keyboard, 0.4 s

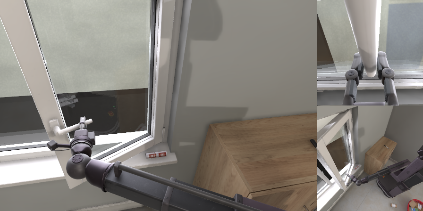R -250 522 550, -23 1 97, -1 -100 1, 16. Camera 960, 3 61 79, 100 -5 0

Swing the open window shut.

> a30 w39 e7 x16
